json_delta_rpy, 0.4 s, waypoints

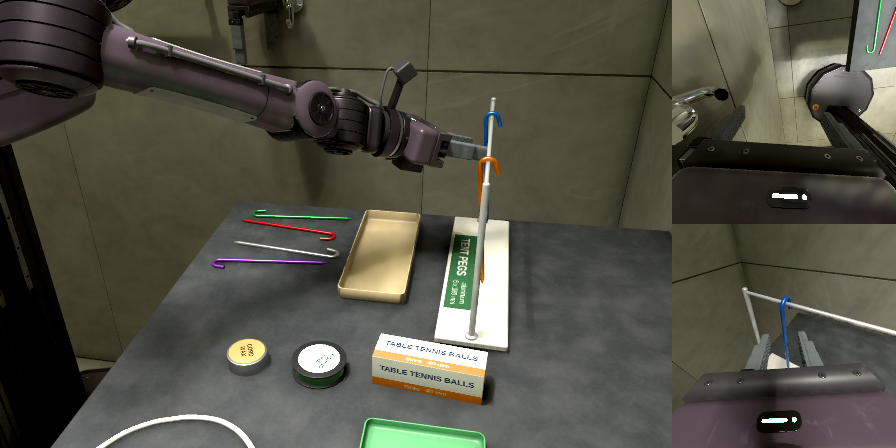R 682 248 173, 72 63 -31, 67 -74 6, 39. L 202 474 231, 0 0 -100, 0 -100 0, 110. Camera 838 -583 508, -36 80 -48, 92 40 -3

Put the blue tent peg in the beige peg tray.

{"right": {"position": {"x": 15.7, "y": 14.5, "z": -7.3}}, "left": {"position": {"x": 0.0, "y": 0.0, "z": 0.3}, "rotation": {"roll": 0.1, "pitch": -0.1, "yaw": 0.0}}}
